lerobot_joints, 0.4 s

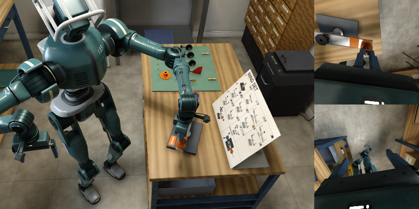R joints 134 102 -112 135 -80 112 -105, 258 -386 265, 0 -1 -100, -62 -78 1, 110. L joints 88 16 -85 63 86 -93 66, 576 91 200, 1 -1 -100, 34 -94 1, 17. Torso joints 462. Base. Camera 931 -548 1182, -42 53 -74, 76 65 4
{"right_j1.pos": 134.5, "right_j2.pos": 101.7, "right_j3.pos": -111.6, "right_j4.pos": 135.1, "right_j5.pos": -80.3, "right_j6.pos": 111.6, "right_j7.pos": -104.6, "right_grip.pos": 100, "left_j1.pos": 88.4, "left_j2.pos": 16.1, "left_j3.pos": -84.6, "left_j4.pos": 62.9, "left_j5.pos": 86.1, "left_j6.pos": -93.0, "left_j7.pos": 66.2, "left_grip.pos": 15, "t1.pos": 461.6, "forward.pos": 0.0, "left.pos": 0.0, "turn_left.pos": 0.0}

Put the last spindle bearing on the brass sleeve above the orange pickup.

{"right_j1.pos": 134.5, "right_j2.pos": 101.7, "right_j3.pos": -111.6, "right_j4.pos": 135.1, "right_j5.pos": -80.3, "right_j6.pos": 111.6, "right_j7.pos": -104.6, "right_grip.pos": 100, "left_j1.pos": 88.4, "left_j2.pos": 16.0, "left_j3.pos": -84.6, "left_j4.pos": 62.6, "left_j5.pos": 86.0, "left_j6.pos": -93.0, "left_j7.pos": 66.1, "left_grip.pos": 27, "t1.pos": 461.6, "forward.pos": -0.1, "left.pos": 0.1, "turn_left.pos": 0.0}
